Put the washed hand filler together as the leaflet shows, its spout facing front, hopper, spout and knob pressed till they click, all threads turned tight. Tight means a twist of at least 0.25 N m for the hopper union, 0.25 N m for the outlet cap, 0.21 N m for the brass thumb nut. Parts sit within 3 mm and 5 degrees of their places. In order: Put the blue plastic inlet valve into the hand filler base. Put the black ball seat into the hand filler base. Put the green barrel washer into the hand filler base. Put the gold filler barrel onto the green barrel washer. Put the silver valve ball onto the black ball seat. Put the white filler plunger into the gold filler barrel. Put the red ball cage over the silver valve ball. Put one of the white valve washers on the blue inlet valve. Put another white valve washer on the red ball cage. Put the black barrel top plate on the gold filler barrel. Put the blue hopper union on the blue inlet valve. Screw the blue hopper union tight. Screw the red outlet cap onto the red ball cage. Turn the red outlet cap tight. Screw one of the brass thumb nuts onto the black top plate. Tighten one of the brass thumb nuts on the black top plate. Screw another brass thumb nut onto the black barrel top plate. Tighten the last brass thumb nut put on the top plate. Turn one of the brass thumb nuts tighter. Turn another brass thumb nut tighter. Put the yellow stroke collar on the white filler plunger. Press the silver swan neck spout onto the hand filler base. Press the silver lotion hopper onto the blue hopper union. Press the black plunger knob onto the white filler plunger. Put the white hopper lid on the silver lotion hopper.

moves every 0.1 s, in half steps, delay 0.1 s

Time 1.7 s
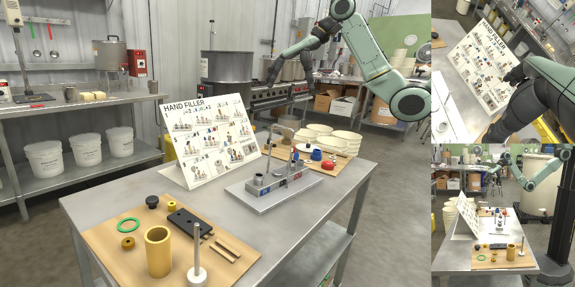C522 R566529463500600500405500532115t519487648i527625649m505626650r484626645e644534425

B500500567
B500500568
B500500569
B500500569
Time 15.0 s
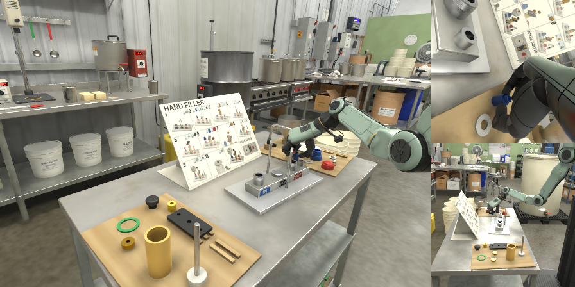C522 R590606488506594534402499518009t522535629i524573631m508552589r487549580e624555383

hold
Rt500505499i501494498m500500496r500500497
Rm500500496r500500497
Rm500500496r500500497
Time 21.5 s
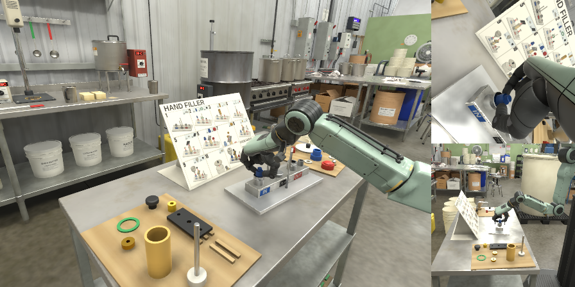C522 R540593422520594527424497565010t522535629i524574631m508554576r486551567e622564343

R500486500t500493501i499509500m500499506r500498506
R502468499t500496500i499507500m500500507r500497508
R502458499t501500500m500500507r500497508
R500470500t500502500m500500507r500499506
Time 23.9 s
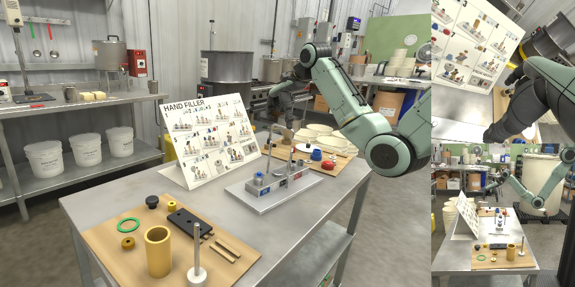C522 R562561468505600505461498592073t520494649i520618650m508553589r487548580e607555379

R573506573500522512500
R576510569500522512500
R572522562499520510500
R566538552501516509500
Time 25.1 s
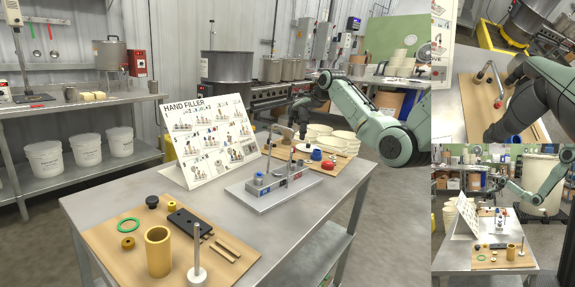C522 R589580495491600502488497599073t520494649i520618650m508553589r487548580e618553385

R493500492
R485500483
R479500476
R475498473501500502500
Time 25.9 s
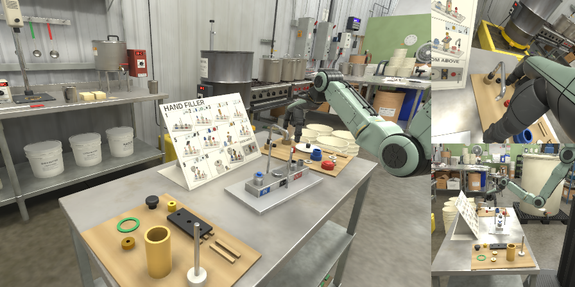C522 R580579487490599503488496599073t520494649i520618650m508553589r487548580e616556379

R471500487
R479500492
hold
R497500499
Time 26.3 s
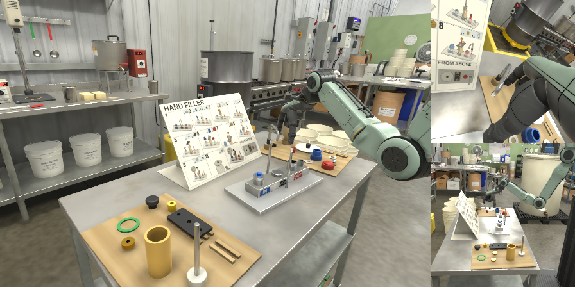C522 R574580483491600503488496599073t520494649i520618650m508553589r487548580e614557377

hold
hold
R511502510
R520508523
R523516535
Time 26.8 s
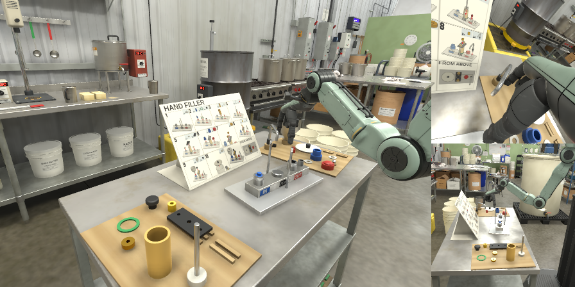C522 R574580484491600503488496599073t520494649i520618650m508553589r487548580e614557377

R519528544498504501500
R509538555499506503500
R502546562501506502500
R497550562502508503500
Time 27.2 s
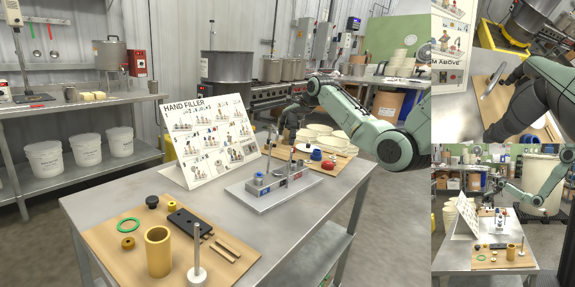C522 R578586493490599502490497599073t520494649i520618650m508553589r487548580e614554383

R496550560502508503500
R496542551
R495534538
R496524525
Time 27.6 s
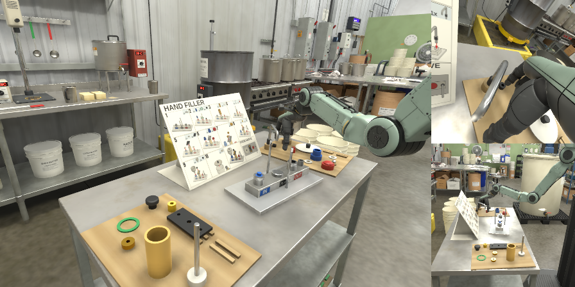C522 R577596506488599502494498600073t520494649i520618650m508553589r487548580e613549393

R498516515
R500506507
hold
R500500500
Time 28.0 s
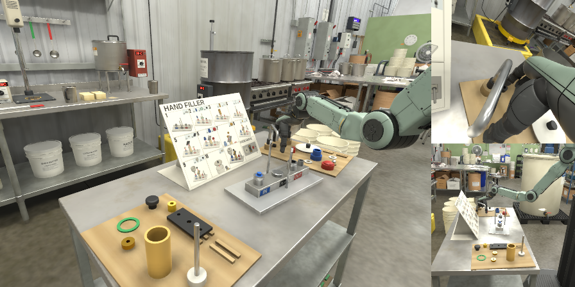C522 R576600510488599502494497600073t520494649i520618650m508553589r487548580e612546396

hold
hold
R500508500
R499516503
R501516502
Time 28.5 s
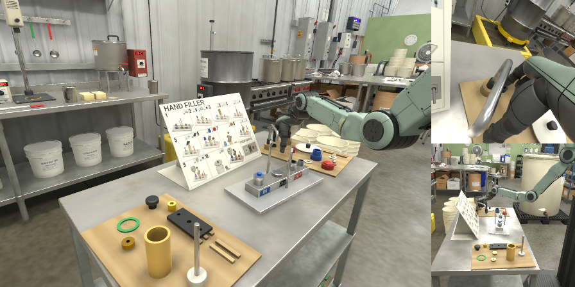C522 R576601511488599503495496600073t520494649i520618650m508553589r487548580e612547396

R500510500
R500508500
hold
R500502500
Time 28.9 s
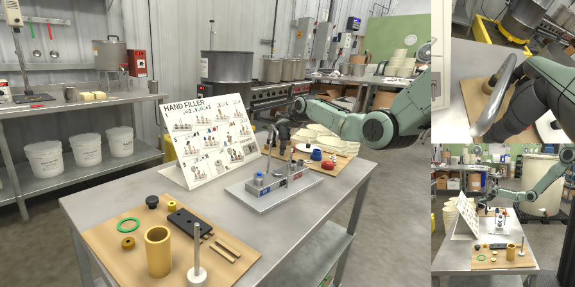C522 R576604511488599503495496600073t520494649i520618650m508553589r487548580e612546396

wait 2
R499500498498500501500
hold
Ri500500501
R500502500
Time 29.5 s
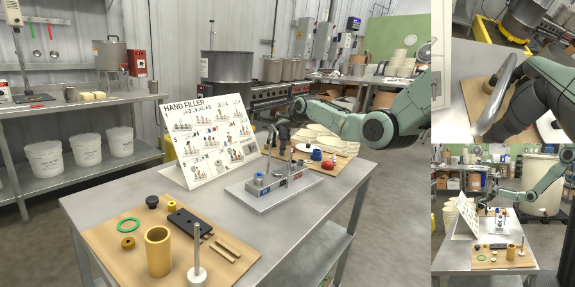C522 R576604511488599503495497600073t520494649i520618650m508553589r487548580e612546396

R502502496
R502504492
R502504485
R502502480i500498500
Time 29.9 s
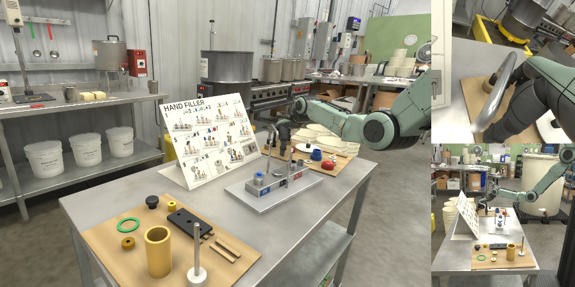C522 R577604510487599503495496600073t520494649i519619650m508553589r487548580e612547395

R503502477
R505502474i500497500
R506504471
R506504471i500498500
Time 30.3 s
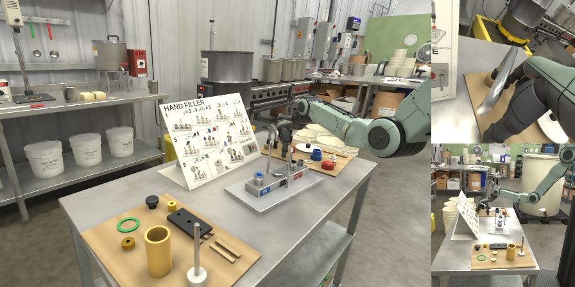C522 R577604505487599503495496600073t520494649i520618650m508553589r487548580e613550390

R507502468
R507502468
R505504469
R506504471
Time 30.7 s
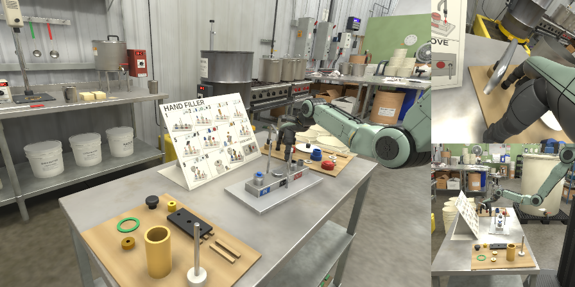C522 R579604498487599503495496600073t520494649i520618650m508553589r487548580e615554384

R505502474
R505502476
R503502482
R502502487
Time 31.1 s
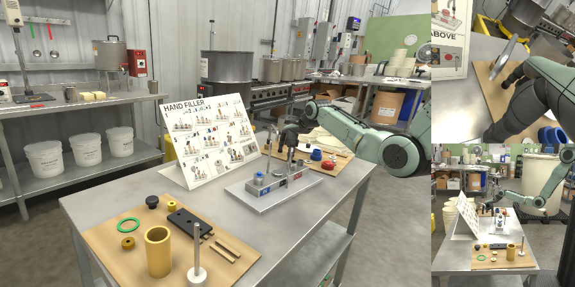C522 R580604493487599503495496600072t519494649i520618649m508553589r487548580e616556378

R500502493
hold
R496502498i499498501
Rt502496499
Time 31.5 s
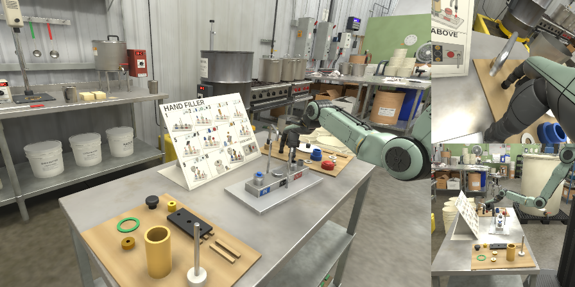C522 R581604491488599503494496600070t518496649i520618649m508553589r487548580e617557377

Rt503496499
R499500498t503499499i501497500
R499490498t502503500i501494500
R498480501t502507500i501491500
R499478510501500497500t500510500i500491500
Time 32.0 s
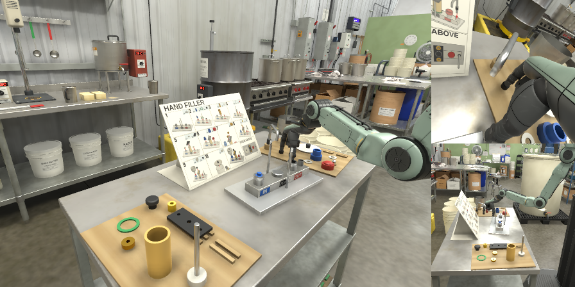C522 R580603491488599503494496600068t519497648i519614650m508553589r487548580e617557377

R500484519501498497500t500511500i500491500
R500494523500496496500t500509498i500490495
R502504522500496496500t500510491i500490489
R501508521501496495500t502511483i502491484
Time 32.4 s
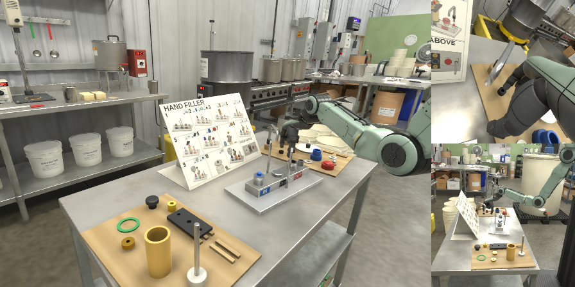C522 R580600494490599503493496600048t519510648i520601649m508553589r487548580e616555381

R500506519501496495500t502509483i502491486
R498506520502496496500t502507489i502491492
R499506522502496496500t501507496i501496497
R500508519500496496500t500504499i500497499
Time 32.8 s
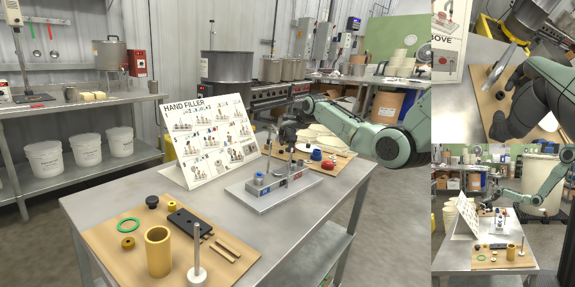C522 R580602499493600503489496599028t522523630i522588631m508553589r487548580e615553385

R499506522500496496500
R499506522502496496500i500499500
R500508519502496496500
R500506519502496496500t500502499i500497499m500500499r500500498
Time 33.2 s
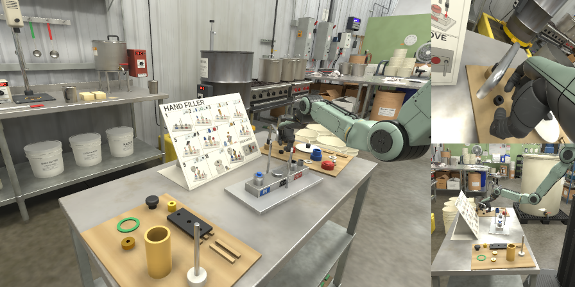C522 R580604504497600503486496599023t522527629i522585630m508553589r487548580e614551389

R499506517500496496500t500501500i500501500m500500501r500501500
R500504512i500501500m500500501r500500501
Rr500500501
hold
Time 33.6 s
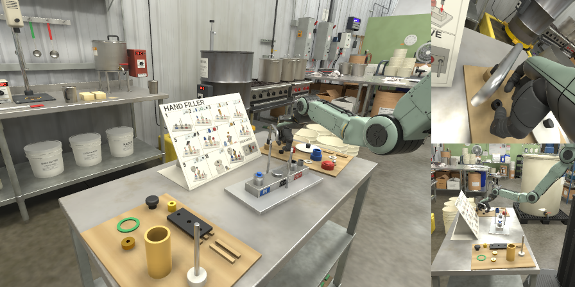C522 R580605507499600503483497599022t522528629i522585630m508552590r487549580e613548393

hold
R499510498503500501500t500502500i500498500
R498522497t500505500i500495500
R498526497502500499500
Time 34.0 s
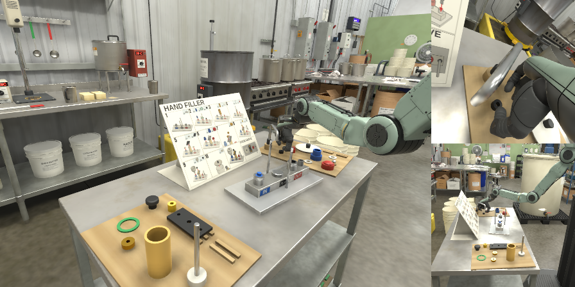C522 R580606507499600504483496598021t522528629i523585630m508553590r487549580e613549393

R500518500i500495500
R502510499i500495500
Rt500501500i500495500
Rt500502500i500495500
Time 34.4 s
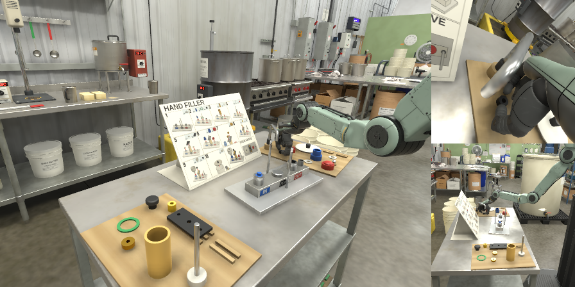C522 R580610507499600505483495598013t522533629i523578630m508553590r487549580e613549392

Rt500503500i500495500
Rt500504500i500495500
Rt500504500i500495500
Rt500500499i500499499
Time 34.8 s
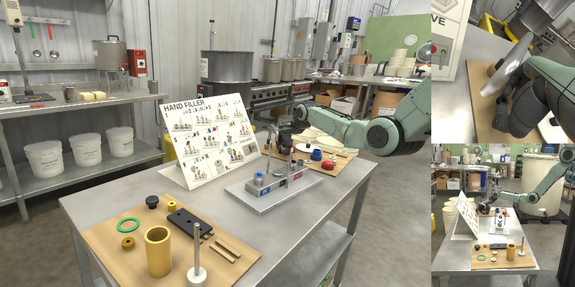C522 R580610507499600505483495598008t522536629i524573631m508553590r487549580e613549392

Rt501502498i501497498m500500498r500500498
Rt501505497i501495497m500499496r500500496
hold
Rt501506498i501493497m500500496r500500496
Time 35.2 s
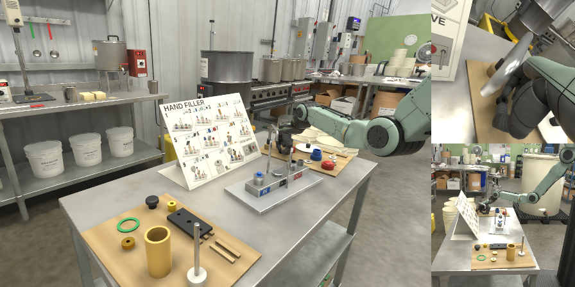C522 R580610507499600505483495598006t522537628i524571630m508552588r487549578e613549392

Rm500500496r500500497
R500496500m500500496r500500497
R500482500m500500496r500501497
R501466497
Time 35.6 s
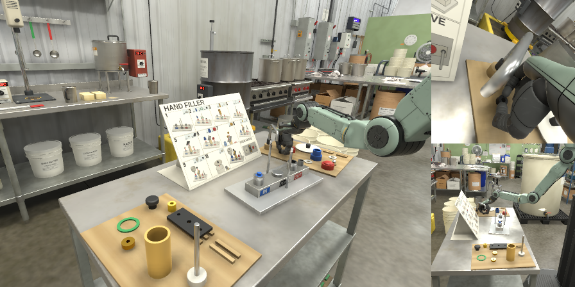C522 R580610507499600505483495598005t522537628i524571630m508552583r487549573e613549392

R500450488t500506498m500500496r500501497
R501436478500498500500
R504426467500496500500m500501497r500501497
R505422457497496499500
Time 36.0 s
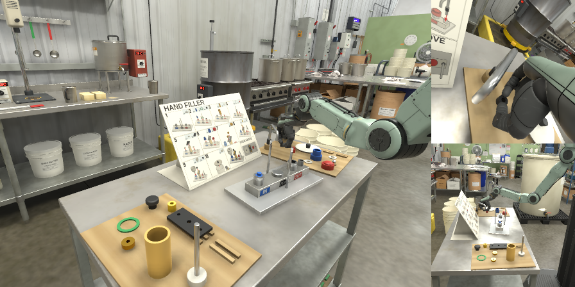C522 R580599504499600506483494598006t522537629i524571630m508552578r487550570e613551389

R505422450497494499500
R506430443498494501500
R507450429498492501500
R507472417497490499500
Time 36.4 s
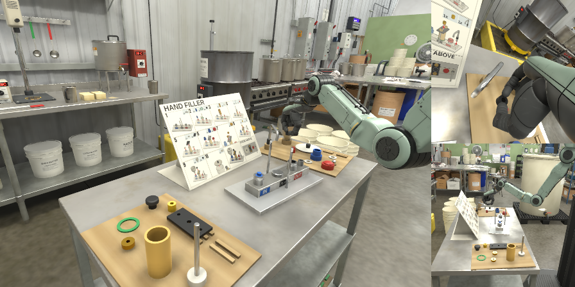C522 R582582494499600506479494598006t522537629i524571630m508553576r487551568e615554383

R506490408497488499500
R502498406497488499500
R498502406497486499500
R492502407497484499500
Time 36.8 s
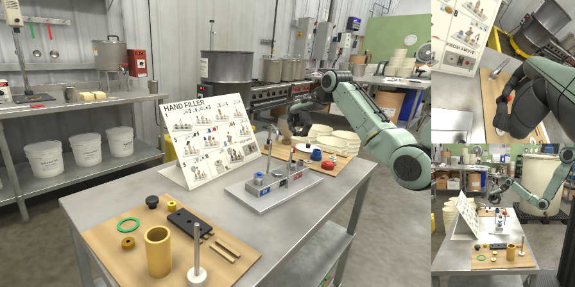C522 R583578474499600506472494596006t522537629i524571630m508553576r487551568e619560369

R479502410497482499500
R468504414498480501500
R460512433497478502500
R461522453497482502500
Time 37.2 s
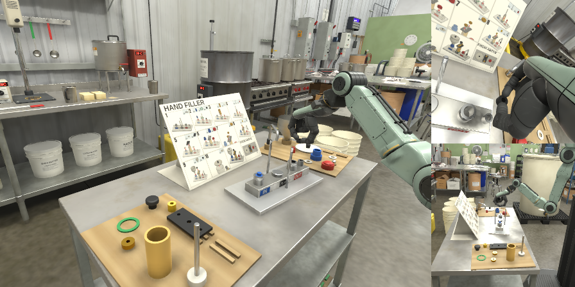C522 R579578455498600506459494591006t522537629i524571630m508553576r487551568e622563354

R473530474498488501500
R489534490
R496522498
hold
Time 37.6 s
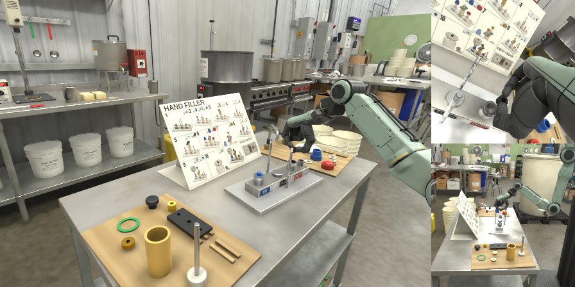C522 R574584448497600505451494587006t522537629i524571630m508553576r487551568e623564349

hold
R501512502506498487500
R501522502514498473500
R497526499518500471500
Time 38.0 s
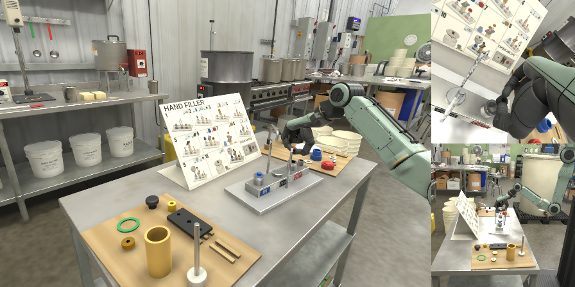C522 R574586448501600506450495587006t522537629i524571630m508553576r487551568e624564348

R496526498515500475500
R499522498509500483500
R500516500
R499508498
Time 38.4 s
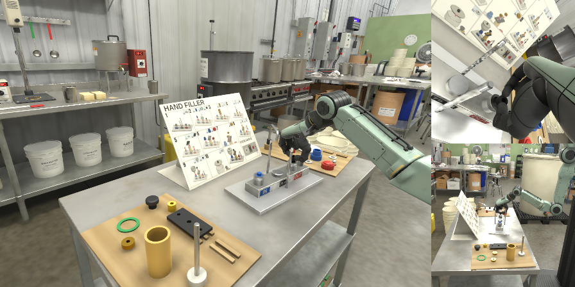C522 R574591448519597517449495586006t522537629i524571630m508553576r487551568e624564345

R496504498501498502500
R493502497500498504500
R496500498497500507500
R500500500492500514500
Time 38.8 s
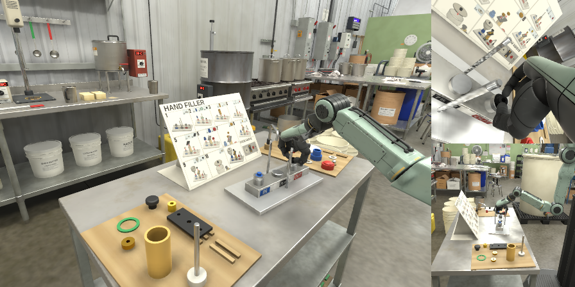C522 R573593448518597517449494586006t522537629i524571630m508553576r487551568e624564344

R501502502490500518500
R504502502488500519500
R504502502489500521500
R504504502490502518500
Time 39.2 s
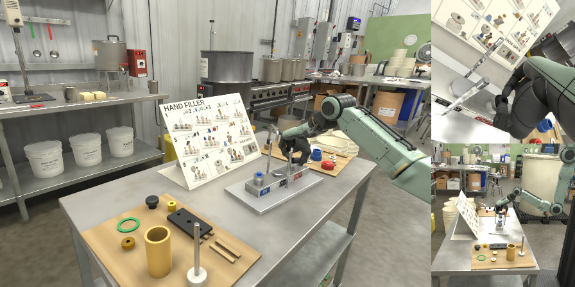C522 R573593448506599510449495586006t522537629i524571630m508553576r487551568e624564345

R505504501492502514500
R503502501
hold
hold
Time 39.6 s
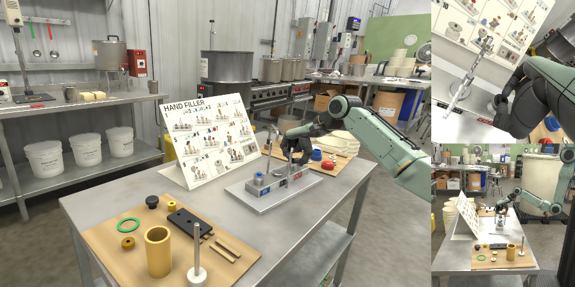C522 R573594448496600504451494587006t522537629i524571630m508553576r487551568e625564346

R500502500501498497500t502505498i501495498m500501499r500501500
Rt500502499i500498499m500501500
Rt500499500i500501500m500499500r500499500
Rm500499501r500499500
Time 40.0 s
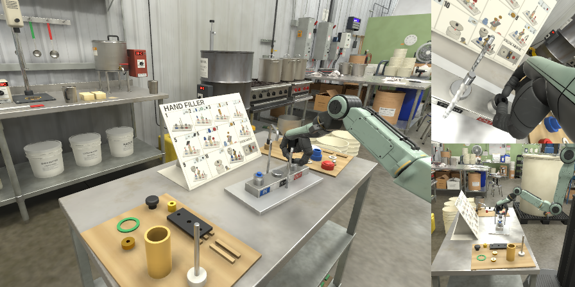C522 R573594448497600504450495586007t522537629i524571630m508554576r487551568e625564346

Rt500499500i500501500
R500498500t500498500
R500496500t500496500i500503499
R500490500t500494500i499507499m500500503r500499503
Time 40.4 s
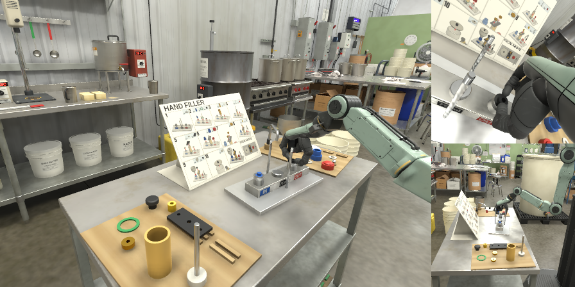C522 R573594448497600504450495586009t522535629i524573631m508553577r487550568e625564346

R500478500t500497500m500500507r500499506
R500468500t500500501m500499508r500498507
R500456500t500502500m500500507r500499507
R500452500i500500501m500500505r500499505
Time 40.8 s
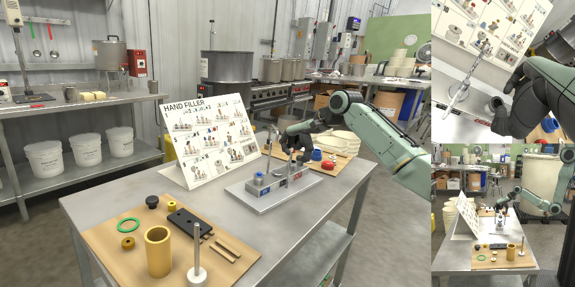C522 R574590448497600504450495586016t522531629i523580630m508552583r487549574e624564347

R500468500m500500504r500500504
R500490500
hold
hold
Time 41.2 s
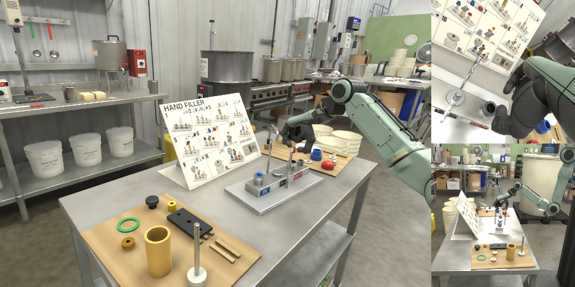C522 R574583448497600505450495586015t522532629i523580631m508552589r487548579e623564349

R495482499t500503500i500496500
R486460496t500501500i500498499
R473444493500498500500t501503499i501497498m500500499r500500498
R461436488498496501500t500502500i500498500m500501500r500500501
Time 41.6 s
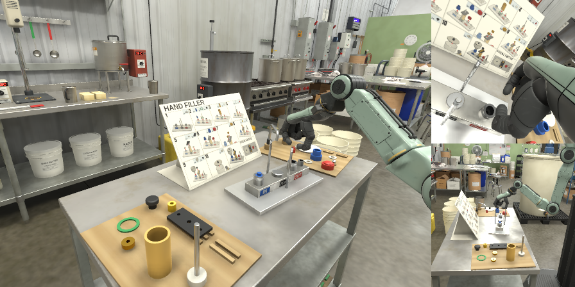C522 R572579448497600504450495586012t522534629i523578631m508552589r487548580e622564351

R450428483498494501500t500499500i500499500r500500501
R440426477499494498500t500502500i500497500m500500499r500500499
R423446471499492498500t500502500i500499500m500500501r500501500
R410472465497490499500t500501500i500499500m500500501r500500499
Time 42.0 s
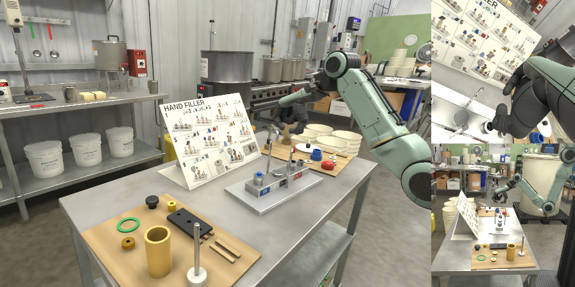C522 R563565445497600504447495585011t522535628i524576630m508553589r487548580e616562360

R406500463497490499500t500503499i500497499m500500498r500500498
R404518464498492501500t500501500i500501500m499500500r500500501
R406528463498492501500t500500501m500500501
R407530465498492501500t500499501
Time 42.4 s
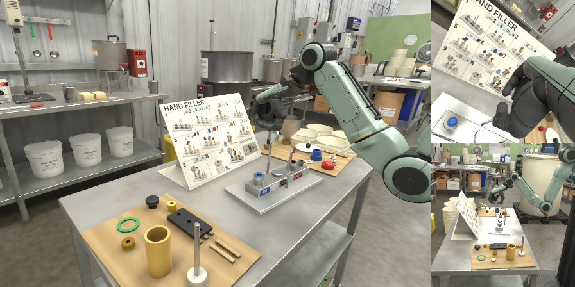C522 R541562436498600503441497581006t522538628i524574630m508552588r487549578e608560362

R405532466500492500500
R405532466500492500500
R406532463498492501500
R406530463499492503500
